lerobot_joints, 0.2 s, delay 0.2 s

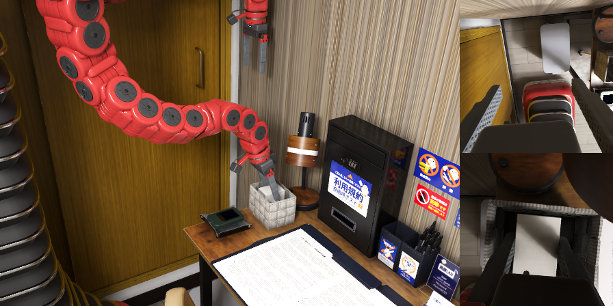R joints -23 5 21 17 35 -23 15, 610 -215 83, 34 -2 -94, -7 -100 0, 45. L joints 12 31 -15 2 2 -34 20, 706 52 385, 0 0 -100, 0 -100 0, 80. Torso joints 845. Camera -80 -1145 810, 45 77 -46, 87 -50 1
{"right_j1.pos": -23.5, "right_j2.pos": 4.8, "right_j3.pos": 20.9, "right_j4.pos": 17.4, "right_j5.pos": 35.3, "right_j6.pos": -23.2, "right_j7.pos": 14.8, "right_grip.pos": 56, "left_j1.pos": 11.5, "left_j2.pos": 31.3, "left_j3.pos": -15.4, "left_j4.pos": 2.0, "left_j5.pos": 2.0, "left_j6.pos": -33.8, "left_j7.pos": 19.5, "left_grip.pos": 100, "t1.pos": 845.3}

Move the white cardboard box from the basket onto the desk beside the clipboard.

{"right_j1.pos": -23.2, "right_j2.pos": 4.2, "right_j3.pos": 21.3, "right_j4.pos": 18.6, "right_j5.pos": 34.6, "right_j6.pos": -23.6, "right_j7.pos": 17.3, "right_grip.pos": 53, "left_j1.pos": 11.5, "left_j2.pos": 31.3, "left_j3.pos": -15.4, "left_j4.pos": 2.0, "left_j5.pos": 2.0, "left_j6.pos": -33.8, "left_j7.pos": 19.5, "left_grip.pos": 100, "t1.pos": 845.3}
